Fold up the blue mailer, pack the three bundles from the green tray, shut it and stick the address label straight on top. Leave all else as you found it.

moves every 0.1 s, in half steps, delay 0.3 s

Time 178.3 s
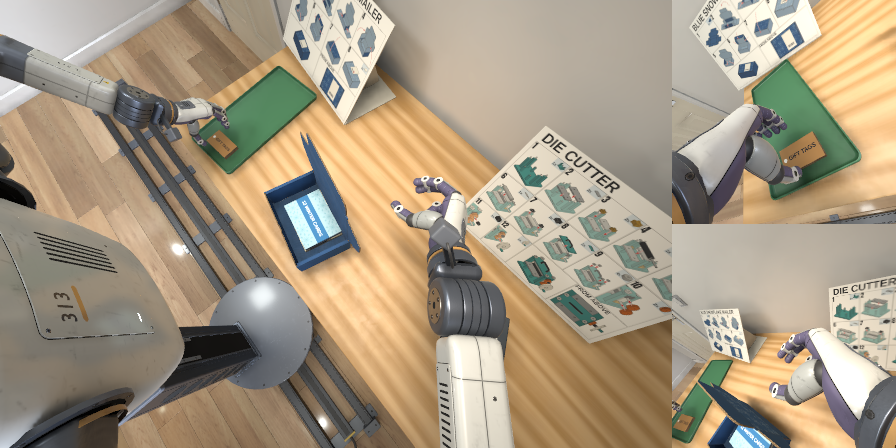C572 R522621299445557561577507564041t515519624i524575625m507575625r490540566l479539560e520586172 L398677377500600500430500429065t515493625i521413626m504412625r487412621l472411609e319573360

L500566498t499500500i500499500m499500500
L500550500t500495500i500503500m500502500
L500534500t500502500i500500499m500501500
L500524500i500501500
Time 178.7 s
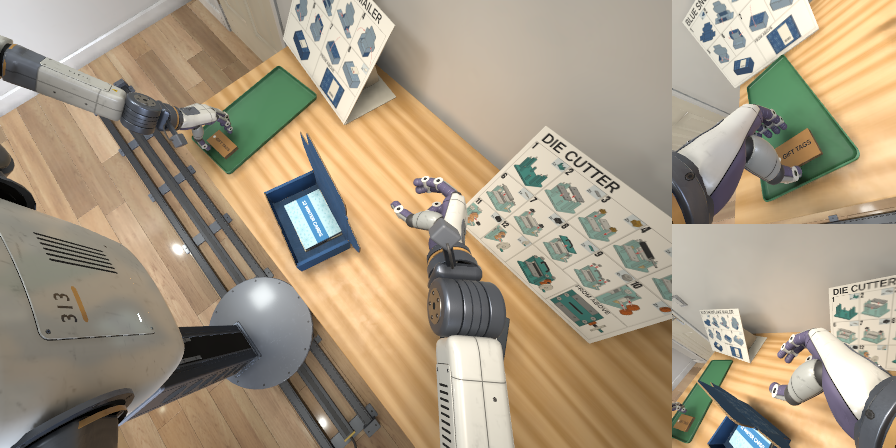C572 R522621299445557561577507564041t515519624i524575625m507575625r490540566l479539560e520586172 L398685377500600500430500429063t515491625i521414626m504413625r487413621l472411609e320578361

L500514500i500499500
hold
hold
Lt500496500i500505500m500505500r500505500l500506500
